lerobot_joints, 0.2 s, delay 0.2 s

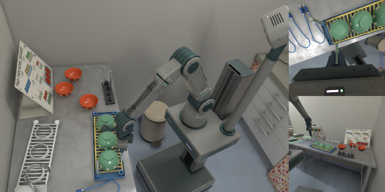R joints 0 26 5 108 -3 46 39, 536 38 1003, 0 0 -100, -52 -85 1, 11. Torso joints 566. Base. Camera 845 584 2047, -40 -56 -72, -87 47 11
{"j1.pos": -0.4, "j2.pos": 26.0, "j3.pos": 5.3, "j4.pos": 108.0, "j5.pos": -3.4, "j6.pos": 46.4, "j7.pos": 39.0, "grip.pos": 10, "t1.pos": 566.0, "forward.pos": 0.0, "left.pos": 0.0, "turn_left.pos": 0.0}

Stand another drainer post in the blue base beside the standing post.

{"j1.pos": -4.0, "j2.pos": 30.4, "j3.pos": 5.8, "j4.pos": 105.0, "j5.pos": -4.2, "j6.pos": 44.9, "j7.pos": 41.5, "grip.pos": 0, "t1.pos": 566.1, "forward.pos": 0.2, "left.pos": 0.0, "turn_left.pos": 0.0}
